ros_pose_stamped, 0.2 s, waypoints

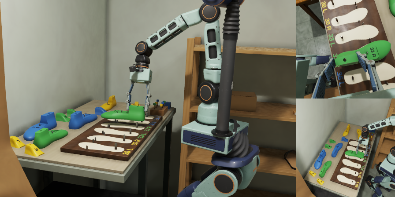R 321 200 134, -12 31 -94, 94 35 0, 74. Base. Camera -554 1397 507, 55 -81 -22, -82 -57 3
pose: {position: {x: 0.3215, y: 0.1995, z: 0.1337}, orientation: {x: -0.564, y: -0.808, z: -0.095, w: 0.140}}
gripper: {position: 0.0739}
base: {forward: 0.0000, left: 0.0000, turn_left: 0.000}

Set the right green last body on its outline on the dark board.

pose: {position: {x: 0.3209, y: 0.2017, z: 0.1267}, orientation: {x: -0.566, y: -0.806, z: -0.104, w: 0.138}}
gripper: {position: 0.0642}
base: {forward: -0.0001, left: 0.0000, turn_left: 0.000}
